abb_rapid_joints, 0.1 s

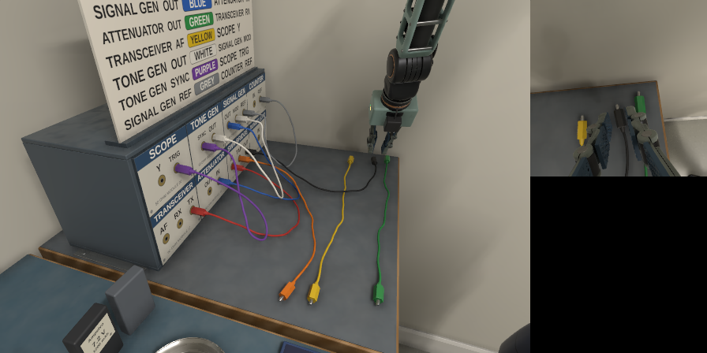R joints 6 46 -25 116 32 -2 9, 480 -323 61, 24 -44 -86, -88 -47 -1, 23. Torso joints 445. Camera 235 477 440, 54 -67 -51, -79 -62 -3
MoveAbsJ [6.2,45.5,-25.4,115.6,32.0,-2.4,8.9], vmax, fine, tool0;
g_MoveTo 22.5;
Set_torso [445.1];

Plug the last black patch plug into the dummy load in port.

MoveAbsJ [6.9,49.3,-24.1,113.8,32.6,-4.2,9.8], vmax, fine, tool0;
